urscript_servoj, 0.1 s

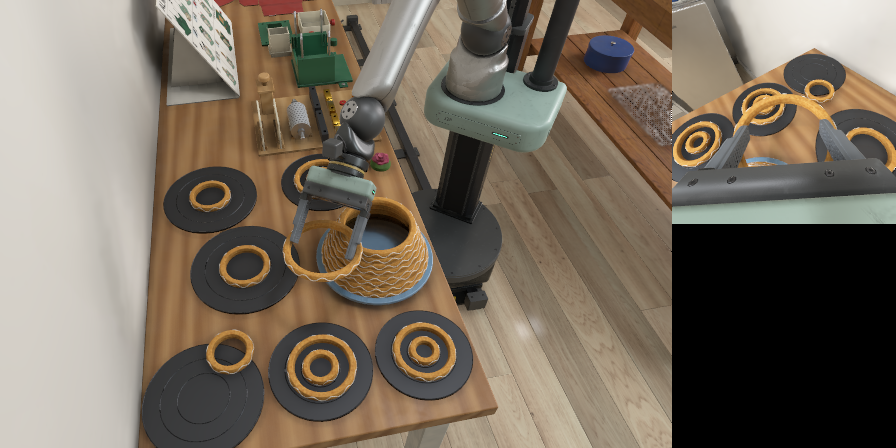R joints 8 36 3 94 110 9 61, 771 -31 959, 80 10 -59, 12 -99 0, 88. Torso joints 460. Camera 1236 255 1621, -58 -33 -75, -49 87 0
servoj([0.1382, 0.6349, 0.0580, 1.6386, 1.9145, 0.1624, 1.0699])
rq_move(51)
set_torso([0.460])

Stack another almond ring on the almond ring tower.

servoj([0.0137, 0.5279, -0.0806, 1.8145, 2.1208, 0.2509, 0.9028])
rq_move(45)
set_torso([0.459])
